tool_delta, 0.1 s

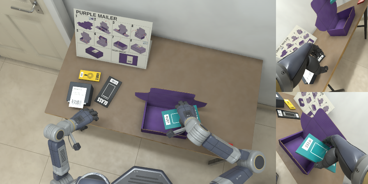R 188 1269 299, 0 100 4, -20 -3 98, 81, tips 15 -1 125, 21 95 126, 4 95 125, -13 95 122, -28 91 109. L -243 1344 288, 10 99 9, -74 14 -65, 47, tips 15 -16 124, 21 -77 125, 4 -78 125, -13 -78 121, -28 -80 109. Base. Camera 2279, -1 95 32, 100 1 0

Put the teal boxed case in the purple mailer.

R524510543499500515485t501530499i500485501m500491500r499495501l500501499 L500500500500500500501t500500500m500500500r500500500l500500500 B500500500
